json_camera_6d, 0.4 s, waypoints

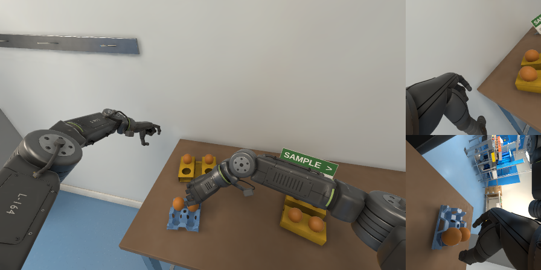R -25 193 543, -38 42 82, -75 38 -54, 36, tips 13 6 105, 13 73 106, 5 37 62, -8 34 56, -18 33 50. L -216 19 763, 28 73 63, -56 65 -51, 38, tips 12 -5 96, 13 -74 97, 5 -37 63, -8 -34 56, -18 -33 50. Base. Camera 569, 0 -81 -58
{"right": {"position": [-0.025, 0.193, 0.543], "rotation": [0.541, 0.824, -0.171, -0.751, 0.381, -0.540], "gripper": 0.036, "thumb": [0.013, 0.006, 0.105], "index": [0.013, 0.073, 0.106], "middle": [0.005, 0.037, 0.062], "ring": [-0.008, 0.034, 0.056], "little": [-0.018, 0.033, 0.050]}, "left": {"position": [-0.216, 0.019, 0.763], "rotation": [0.778, 0.215, -0.590, -0.564, 0.653, -0.506], "gripper": 0.038, "thumb": [0.012, -0.005, 0.096], "index": [0.013, -0.074, 0.097], "middle": [0.005, -0.037, 0.063], "ring": [-0.008, -0.034, 0.056], "little": [-0.018, -0.033, 0.050]}, "base": [0.000, 0.000, 0.000]}

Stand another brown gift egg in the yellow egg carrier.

{"right": {"position": [-0.031, 0.215, 0.564], "rotation": [0.541, 0.824, -0.171, -0.751, 0.381, -0.540], "gripper": 0.031, "thumb": [0.013, 0.011, 0.105], "index": [0.013, 0.069, 0.106], "middle": [0.005, 0.037, 0.062], "ring": [-0.008, 0.034, 0.055], "little": [-0.018, 0.033, 0.049]}, "left": {"position": [-0.216, 0.018, 0.763], "rotation": [0.778, 0.215, -0.590, -0.564, 0.653, -0.506], "gripper": 0.038, "thumb": [0.013, -0.004, 0.096], "index": [0.013, -0.074, 0.097], "middle": [0.006, -0.037, 0.063], "ring": [-0.008, -0.033, 0.055], "little": [-0.017, -0.033, 0.050]}, "base": [0.000, 0.000, 0.001]}
